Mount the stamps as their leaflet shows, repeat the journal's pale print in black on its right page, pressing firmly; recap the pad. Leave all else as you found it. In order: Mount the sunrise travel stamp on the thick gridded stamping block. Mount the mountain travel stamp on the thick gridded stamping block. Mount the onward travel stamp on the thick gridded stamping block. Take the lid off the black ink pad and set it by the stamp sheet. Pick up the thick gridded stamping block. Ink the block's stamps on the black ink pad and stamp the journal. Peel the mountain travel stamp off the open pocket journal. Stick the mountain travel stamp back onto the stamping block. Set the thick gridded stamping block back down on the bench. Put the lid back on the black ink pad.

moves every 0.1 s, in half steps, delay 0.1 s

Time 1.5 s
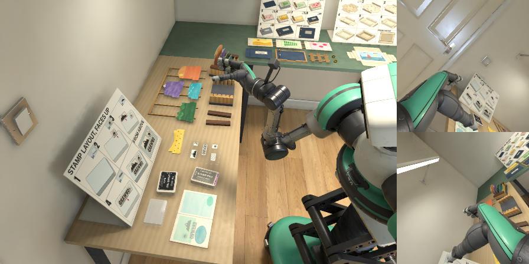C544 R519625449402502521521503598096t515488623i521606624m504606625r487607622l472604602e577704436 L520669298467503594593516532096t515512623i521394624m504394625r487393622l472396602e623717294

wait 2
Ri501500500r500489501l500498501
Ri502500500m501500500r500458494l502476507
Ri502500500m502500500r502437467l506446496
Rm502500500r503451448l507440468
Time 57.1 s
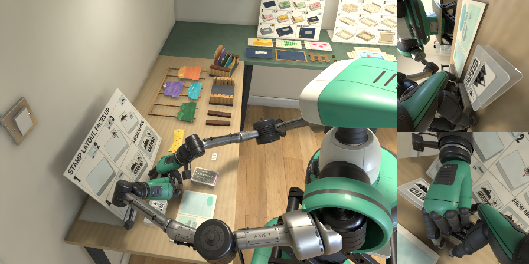C544 R473718399499600500400499505085t515496625i524596625m506597625r490540566l479539560e568690442 L470719392503574567400500504059t514504624i514403625m506457574r490460566l479461559e512669321

R500488500t500504500i500495500m500495500
Rt500504500i500495500m500495500
Ri500495500m500495500 Lt500495501i500505501m500500499
Rt500503500i500495500m500495500 Lt500491501i500510501m500500497r500500497l500500497
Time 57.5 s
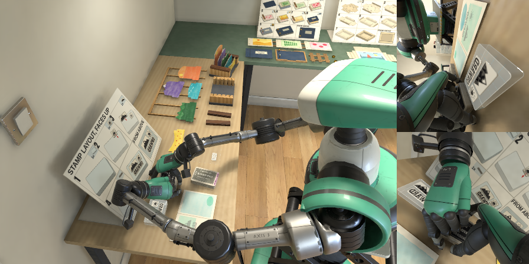C544 R473717399500600500400500505073t515502625i524589625m506591625r490540566l479539560e567690442 L470719392503574567400500504059t515503625i516403626m506457574r490460566l479461559e512668321

Rt500504500i500495500m500495500 Lt500488501i500512501l501500497
R500500500t500499500i500499500m500495500 Li500509501m500500497r500500497
Rt500504500i499497500m500498499 Lt500497500i500505500m500500497r500500497l501499498
Rt500514500i499493500m500494499r500501498l500500498 Lt500504499i500500499m500500497l501500498
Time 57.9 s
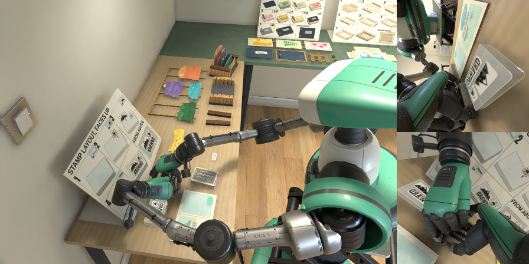C544 R473716399500600500400500505068t516504625i524586625m506586626r490540566l479539560e567690442 L470719392503574567400500504044t515493626i515410627m506457571r490460563l479461556e512668320

Rt500523499i499489500m500490499r500500497l500500497 Lt500507499i500497499m500500497r500499498l500499498
R500494500t500523498i499488499m500489498r500500497 Lt501498500i501504501m500500499
R500488500t500524498i499486499m500488498r500500497l501500497 Lt501485499i501516500m500500499r499498499
R500488500r500500497 Lt502477499i502524499m500499498r499499498l500500499
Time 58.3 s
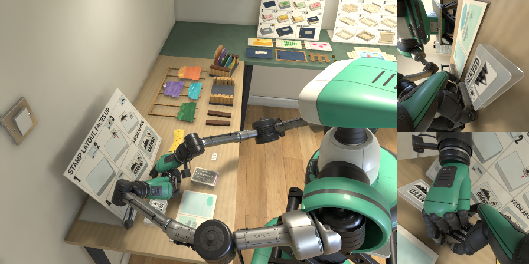C544 R473716399500600500400500505065t515506625i524586625m506586625r490540564l479539557e567690442 L470719392502574567400500504049t514497625i515409626m506456568r491460560l479460554e512668320

Rr500500497l501501498 Lm500500497l500499498
Rr500500497l500500498 Lt502480498i502523498m500500497r500499498
Lm500499498r500499498l500499498
Rr500501497l500500498 Lm500499498r500499498
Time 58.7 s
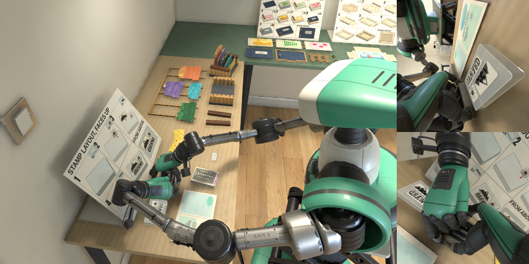C544 R472715399500600500400500505064t515506625i523585625m507586625r490540560l479540555e567689442 L470719392503574567400500504042t514492625i515412626m506456565r490459558l478459553e512668320

hold
hold
Rt500523498r499501499l500501499
L500504500
L500508500
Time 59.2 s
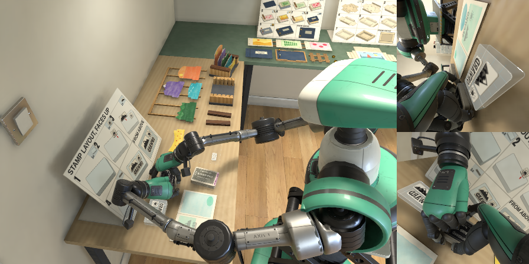C544 R472715399500600500400500505064t515506625i523585625m507586625r490541557l479540552e567689442 L470719392502574567400500504043t514492625i515413626m506455563r490458556l478458551e512668320

R502496501r500502499l500501499 L500510500
R500492500 L500512500
R500488500
R500488500
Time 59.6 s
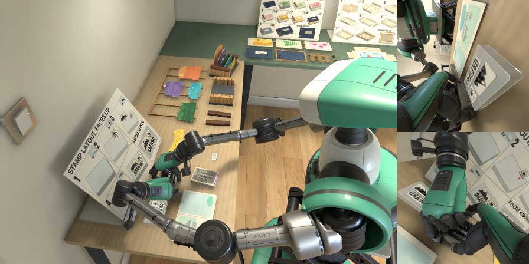C544 R473714399500600500400500505064t515506625i523585625m507586625r490543556l478542551e567689442 L470719392502574567400500504043t513492625i513413626m506455563r490458556l478458551e512669321

R500488500
R500488500
hold
hold
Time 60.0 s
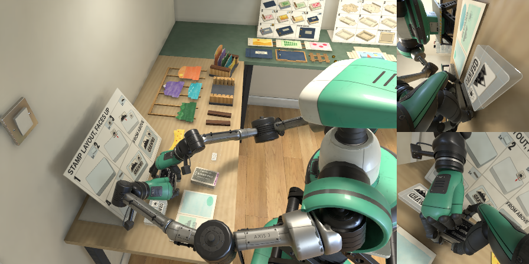C544 R473712399500600500400500505064t516506625i523585625m506585625r490543556l478542551e566688442 L470719392502574567400500504043t513492625i513413626m506455563r490458556l478458551e512669320

hold
L499506502t502490500i502511500
L499500502t500501500i500501500
Li500499500
R500496500 L501498498t500501500i500499500
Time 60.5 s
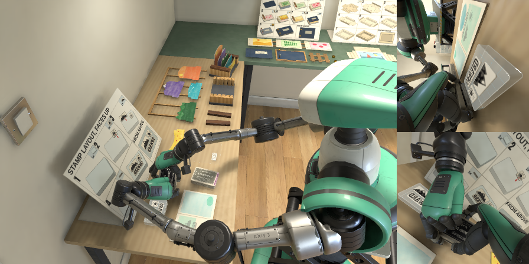C544 R473712399500600500400500505064t516506625i523585625m506585625r490543556l478542551e566688442 L470719392502574567400500504045t513493625i513411625m506455563r490458556l478458551e512669321

R500488500 L501488485t500502500i500498500
R501480503 L499476469t500503500i500498500e499486466
R505476509 L497466454498494499500t501510500i500491500m500502503r500500503l501502502e501482447
R509478518 L496462452497486496500t502514499i501488499m500502508r500501504l500501503e505484438
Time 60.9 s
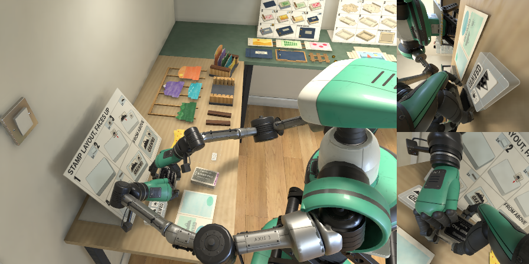C544 R473709399500600500400500505064t515506625i524585625m507585625r490543556l478542551e565688442 L470716388502575567400500503049t513496625i513408625m506455563r490458556l478458551e512667317

R518486533 L497462459495476496500t502513498i502489498r500503504l500502506e511488434
R529494547 L498468468494468495500m500500506r500501505l500501504e516490434
R539498558 L499478475493462492500t501504499i501497499m500499504r500500504e517492437
R542500565 L499486479494460490500r500499503l501500502
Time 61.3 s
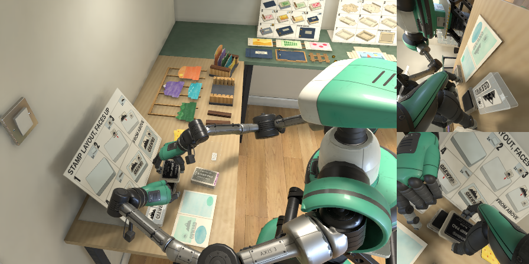C544 R477707406500600500400500505064t515506625i524585625m507585625r490543556l478542551e568688447 L469709380492577563401502485069t515511623i515396624m507457572r490460562l478461557e514665304

R543500567i500488499e539516557 L498490481493460492500i500499500r500500502
R543500567e542510556 L499492484493462492500m500500501r500500502l500500502
R546500566 L500494487493462492500l500500501
R547502564 L502496492493462492500
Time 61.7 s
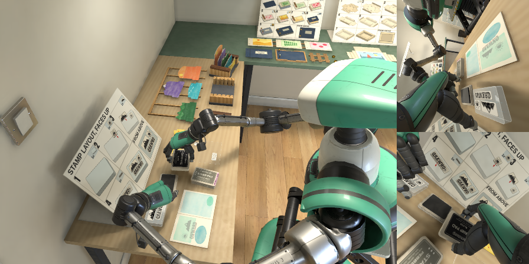C544 R486707420500600500400500505064t515506625i524585625m507585625r490543556l478542551e576692458 L468708376480581555410507458072t515512623i515394624m507457574r490459565l478461559e518663293

R549502565 L502496492492460494500
R549500565 L499496493492460494500
R549500565 L497494492493462492500
R547502564 L499494493493462492500
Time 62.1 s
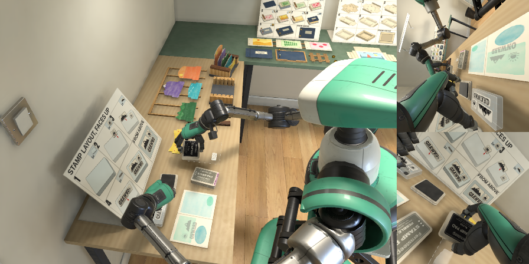C544 R495707433500600500400500505064t514506625i524585625m507585625r490543556l478542551e587695467 L467707374471585543425508434072t515512623i515394624m507457574r490459566l478461559e522662285

R547502564 L499496493493462492500
R547502564 L499496493493460492500
R547502564 L499498493493460492500e512480479
R547504564498502499500 L499498493493462492500
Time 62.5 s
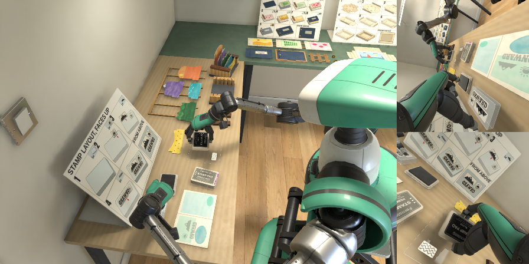C544 R505708447500600500400500505064t514506625i524585625m507585625r490543556l478542551e598695475 L467707372466589529447508416072t515512623i515394624m507457574r490459566l478461559e524660280

R547504564 L498498495492462494500
R546506562t502524498m499488499 L499500497490462493500
R539512554 L499498497490462493500
R529518541503500499500 L499500497490466493500
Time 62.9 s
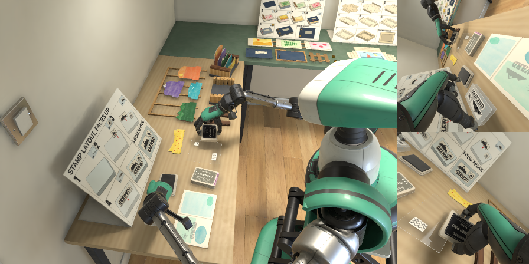C544 R514709459500600499400500506064t515506625i524585625m507585625r490543556l478542551e611694481 L466707370465592514472504404072t515512623i515394624m507457574r490459566l478461559e526656277

R516522521 L499510497493476497500
R505520507 L500520500495486497500
R500514500 L500516500
R500506500
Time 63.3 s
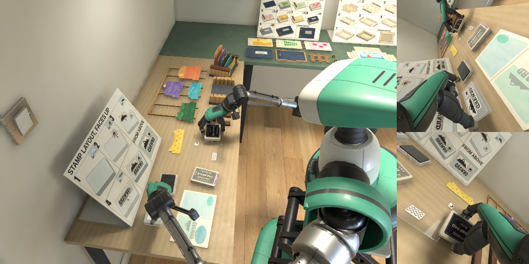C544 R517713464500600500400500506064t515506625i524585625m506585626r490543556l478542551e618693483 L466709370466594505487500401072t515512623i515394624m507457574r490459566l478461559e526655277

L501500498500500500500
hold
L501502498
R498506499 L497510496500498500500
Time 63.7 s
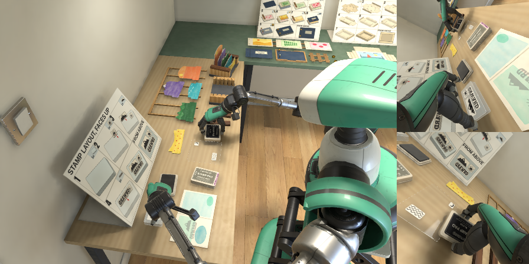C544 R517714464500600500400500506064t515506625i524585625m506585626r490543556l478542551e618693483 L466710369466594504487500401072t515512623i515394624m507457574r490459566l478461559e526656278

R496512500503502499500 L492522494500496500500
R496516500t503524498 L492528494500496500500
R498514499503502499500 L495528497
R501514498 L497526501
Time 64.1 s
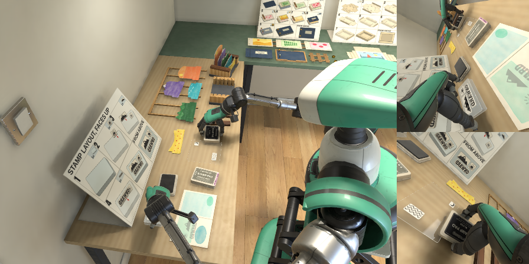C544 R516716464501600502400501507064t516505625i524585625m506585626r490543556l478542551e618694483 L465714368466594504489500401072t515512623i515394624m507457574r490459566l478461559e526657278

R501510498 L497522501
L497512501
hold
R500500500 L500500500
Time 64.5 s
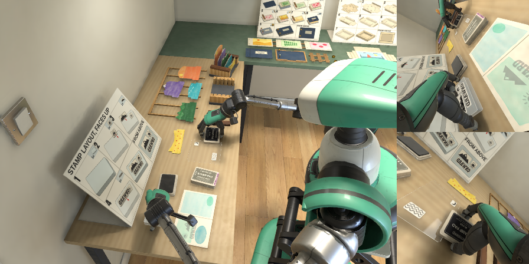C544 R516718463501600502400501508064t517505625i524585625m506585626r490543556l478542551e618695482 L464718369466594504489500401072t515512623i515394624m507457574r490459566l478461559e526658278

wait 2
R502502501t500524498m499489498
R502504501
hold
R500504500
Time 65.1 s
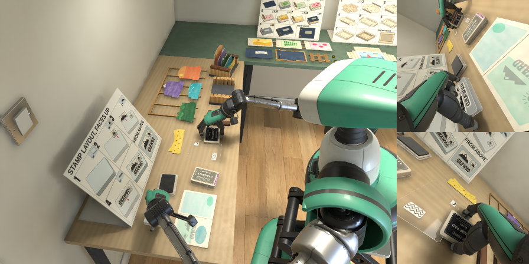C544 R516718463501600502400500507064t516505625i524585625m506585625r490543556l478542551e618695482 L464718368466594504489500401072t515512623i515394624m507457574r490459566l478461559e526658278

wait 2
R502502501t500518499i499491500m500492499 Lt500492502i500503501
R502498501t500506500i500497500m500497500 Lt500490502i500505502
Rt500499500i500501500m500501500
Rt500499500i500501500m500501500 Lt500497500i500499500
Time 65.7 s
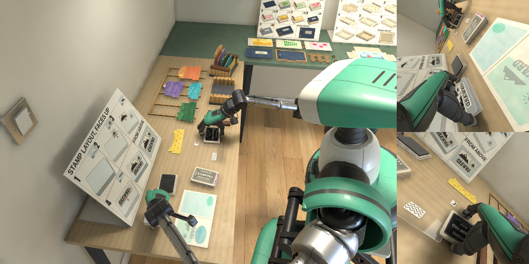C544 R516718463501600502400501507066t516504624i524585625m506585626r490543556l478542551e618695482 L464718369466594504489500401063t515505624i515397625m507457574r490459566l478461559e526658278

Rt500499500i500502500m500502500 Lt500492501i500508502m500500499r500500499
R500496500t500498500i500502500m500502500 Lt500483503i500518504m500500497r500500497l501500498
R500488500t500495500i500507500m500507500r500499501l500499501 Lt500476502i501525504
R500474500t500494500i500508500m500509500r500499502 Lm500500497r500500497l501500497
R500458500t499497500m500506500r500498506l500499504 Lt501475501m500500497r500500497
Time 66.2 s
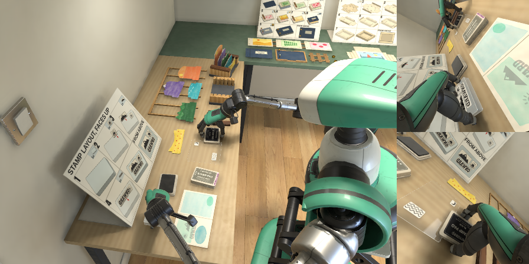C544 R516717464501600502400501507074t516500624i524589625m506589626r490543556l478541551e618694482 L464718369466594504489500401061t515504625i515399625m507457572r490459563l479461558e526658278

R501450498t499500500r500499504 Lm500500497l501500498
R501464498r500499507l501499506 Lt500475501m500500497r500500497l500500498
Rt500501500
Rr500499503l501499504 Li500523503m500500497r500499497l500500498
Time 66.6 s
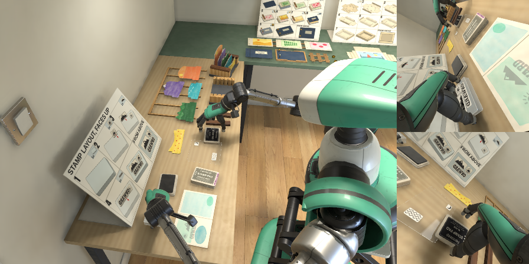C544 R516709463501600502400501507082t515498624i524595625m506595626r490541562l478540556e615692483 L464718369466594504489500401060t515503625i515400625m507456568r490460560l479461555e526658278

Rr500500502
R498498499t500502500i500498500m500498500r500500501 L500496500m500500497r500499498l500499498
R494494495492500498500t500504501 L500482500
R486490491484500497500t500502500 L501462503502500501500
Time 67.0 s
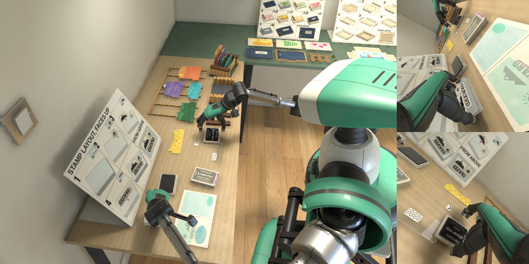C544 R516709463501600502400501507081t515499624i524595625m506595626r490540566l479539560e615692483 L464718368466594504489500401060t515503625i515400625m507456565r490459557l479460553e526658278

R480486486476502495500t500505501i499497501m500498500r500500499 L506448512509496500500m500499499r499499499l500499499
R476484482470502492500t500499499i499500500m500500499r500499500 L512444521517490497500e508486488
R473482478464502492500i500501500m500501500r500500501 L517454530526486497500e508486488
R469480476462502491500m500501500r500500501 L518466533531484495500e512494484
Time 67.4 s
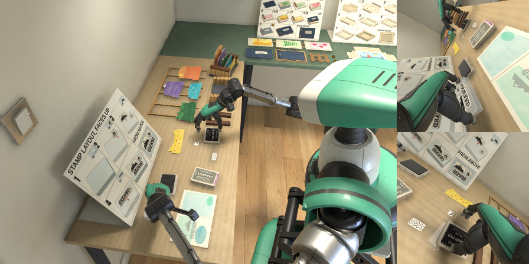C544 R513707460505599487400506508074t515503625i523592626m506592625r490540566l479539560e609693482 L466709371466594508492506400060t515503625i515400625m507456563r490458556l478459551e526656277

R470480475462502491500t500499500 L519476534533484496500
R468478474461502493500 L520476532533482496500
R470480475460502492500 L520474532533482496500
R469482476460502490500 L522470533535484497500
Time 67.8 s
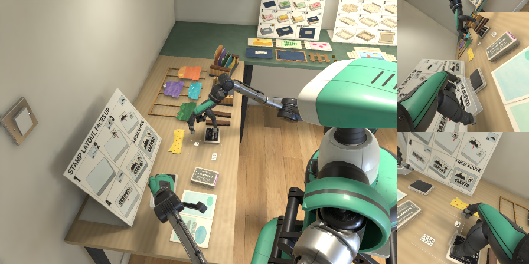C544 R507703454511591461401515506078t515500624i524593626m506594625r490540567l479539560e600694478 L469703378467591525504528404060t515503625i515400625m507455563r490458556l478459551e529656274

R469482476462502491500 L523468535534484499500
R468482474462502491500 L524468538535484497500
R468482474462504491500 L522470537536488495500
R470482475462504491500 L519472534536490495500
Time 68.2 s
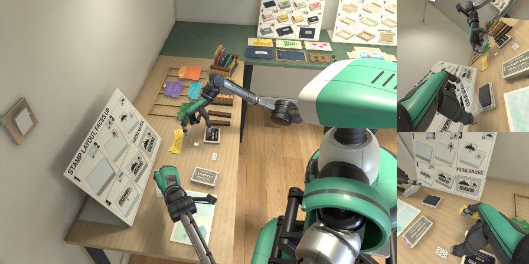C544 R500698448517576438403523502078t515500624i524593626m506594625r490540567l479539560e592693473 L473697386465584542516549414060t515503625i515400625m507455563r490458556l478459551e531656272

R472484475462502491500 L514476531536490495500
R472486475464502492500 L511480528534490494500
R472486475464502492500 L508484521534488494500e526592510
R471484473461504493500 L505484518536486495500e536606517
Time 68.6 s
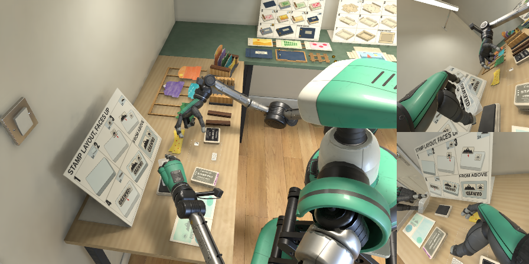C544 R494694442520556420405530497078t515500624i524593626m506594625r490540567l479539560e585692468 L477692394465573558523567430060t515503625i515400625m507455563r490458556l478459551e533666272

R471484473460504492500 L505484518537486496500e548618530
R469486472462502491500 L503486517535484497500
R469484472462502491500e475490479 L505486518535484497500
R470486470462502491500e479492488 L507488519535484497500
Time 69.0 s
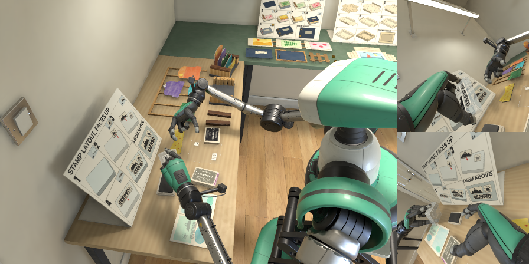C544 R488690437522531407407534490078t515500624i524593626m506594625r490540567l479539560e579691463 L478688399462558572531581450060t515503625i515400625m507455563r490458556l478459551e541688278

R471486473460504490500e482492487 L510486520535484497500
R472484471462504491500 L511484523534486499500
R474484466464502492500 L513484524534488499500
R478486458467502491500 L513488524532488498500
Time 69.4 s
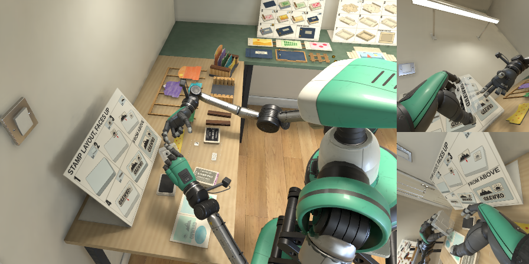C544 R482686430521504402409537481078t515500624i524593626m506594625r490540567l479539560e574689459 L480685404455541579537589475060t515503625i515400625m507455563r490458556l478459551e556709292

R488488456477502493500 L509490518526490497500
R499492460 L507492512516494499500
R504494473 L505494507509496500500
hold
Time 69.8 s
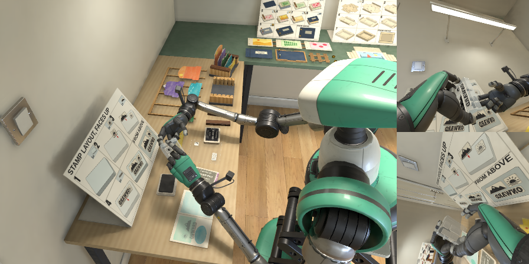C544 R479683422520486403410537476078t515500624i524593626m506594625r490540567l479539560e573691453 L482682408451527583539592493060t515503625i515400625m507455563r490458556l478459551e567718307

hold
R500500500
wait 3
L502498501
hold
L502496501
hold
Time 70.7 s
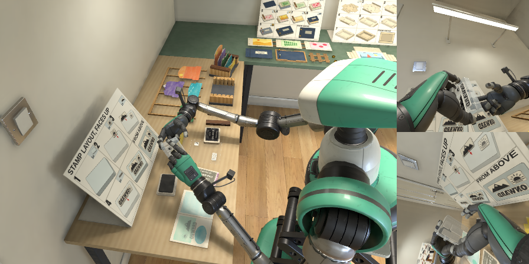C544 R479683421520487403410537476078t515500624i524593626m506594625r490540567l479539560e573692453 L482682408450526583539592495060t515503625i515400625m507455563r490458556l478459551e569719309

hold
R501498483500496500500i500501500
R501498465502492501500t500506500i500498500m500497500r500500499l500500499
R502496454504492502500t500502500i500499500m500498500l500501500
